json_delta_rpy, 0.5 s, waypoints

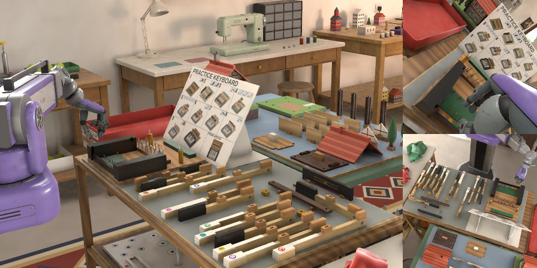R 395 507 130, -2 -14 -99, 100 8 -4, 18, tips 15 31 122, 24 64 123, 6 64 123, -8 31 78, -18 32 70. Base. Camera -64 -1280 714, 41 86 -31, 90 -44 -4

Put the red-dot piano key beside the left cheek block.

{"arm": {"position": {"x": 0.4, "y": 0.1, "z": 9.9}, "rotation": {"roll": -0.1, "pitch": 0.0, "yaw": 0.0}, "grip": 0.21, "thumb": {"thumb_x": 0.2, "thumb_y": -0.4, "thumb_z": -0.5}, "index": {"index_x": 0.0, "index_y": 2.0, "index_z": 0.0}, "middle": {"middle_x": 0.0, "middle_y": 0.0, "middle_z": -1.0}, "ring": {"ring_x": 0.0, "ring_y": -0.1, "ring_z": -0.8}, "little": {"little_x": 0.3, "little_y": 0.2, "little_z": 0.1}}}
